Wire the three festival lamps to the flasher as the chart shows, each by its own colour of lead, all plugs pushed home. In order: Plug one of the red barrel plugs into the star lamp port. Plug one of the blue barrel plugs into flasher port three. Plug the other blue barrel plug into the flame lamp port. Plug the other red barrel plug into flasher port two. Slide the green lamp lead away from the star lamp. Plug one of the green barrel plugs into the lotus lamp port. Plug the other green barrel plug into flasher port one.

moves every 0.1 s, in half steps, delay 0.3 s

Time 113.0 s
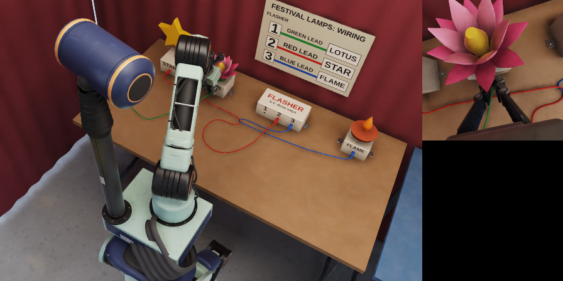C551 R517807565519592534587500451011e496684476

R500500500
hold
hold
R492488492
R477466482500498500500e497476471
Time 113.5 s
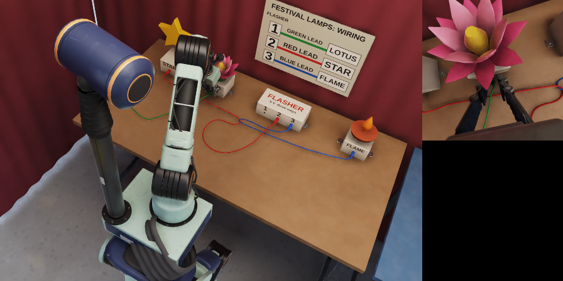C551 R517806565519592534587500451027e496684475

R456450481499496502500
R430448490498492506500
R411460510498488510500
R405478529498486510500
R402492541498486510500
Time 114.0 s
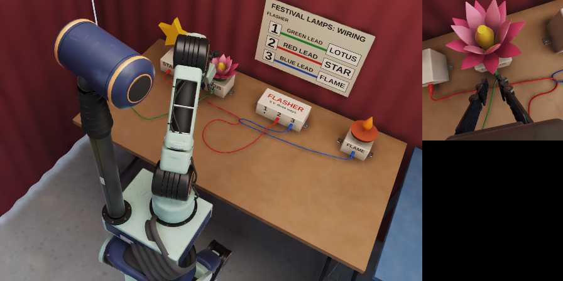C551 R512800562518592534588501452027e495679470

R402500545500486511500
R402500547500484511500
R404504546501484509500
R404506546501486507500
R404508546500486504500
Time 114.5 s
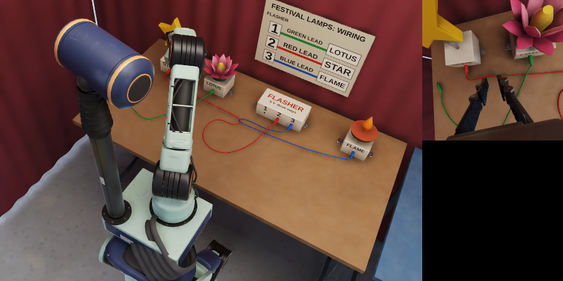C551 R483794570504594534593509465027e492680472

R404510546499486502500
R405512544500486500500
R406512542502486501500
R408514543502488501500
R423512539500490500500
